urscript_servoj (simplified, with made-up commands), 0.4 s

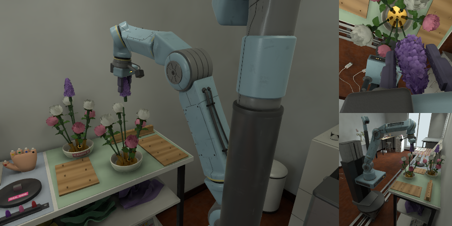R joints -18 19 -14 65 -27 108 -59, 564 84 344, 14 7 -99, 49 -87 1, 41. Torso joints 356. Base. Camera -179 392 534, 76 -55 -35, -59 -81 0
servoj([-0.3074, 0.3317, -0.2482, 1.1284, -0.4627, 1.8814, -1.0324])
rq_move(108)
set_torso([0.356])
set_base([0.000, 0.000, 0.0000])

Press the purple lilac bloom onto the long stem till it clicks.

servoj([-0.3480, 0.2913, -0.2361, 1.2098, -0.4473, 1.8269, -0.9634])
rq_move(143)
set_base([0.000, 0.000, -0.0004])
